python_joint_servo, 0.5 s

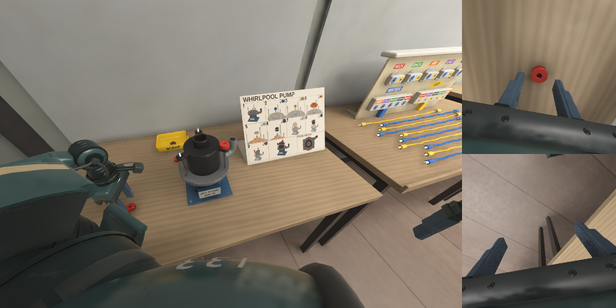R joints -28 133 25 119 -60 65 -138, 383 -279 205, 0 0 -100, 0 100 0, 110. L joints 96 124 -113 129 -104 78 -47, 184 483 49, -1 0 -100, -81 -59 0, 47. Torso joints 332. Base. Head 29 41. Camera 103 40 508, 66 36 -66, 48 -88 0
right.servo_j([-0.481, 2.314, 0.435, 2.082, -1.049, 1.138, -2.406])
right.gripper.move(0.110)
left.servo_j([1.669, 2.170, -1.967, 2.243, -1.817, 1.368, -0.825])
left.gripper.move(0.047)
torso.move(0.332)
base.move(0.000, 0.000, 0.000)
head.move(0.498, 0.720)

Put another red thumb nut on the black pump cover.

right.servo_j([-0.478, 2.314, 0.437, 2.080, -1.045, 1.143, -2.408])
left.servo_j([1.662, 2.134, -2.069, 2.208, -1.872, 1.275, -0.804])
left.gripper.move(0.016)
torso.move(0.330)
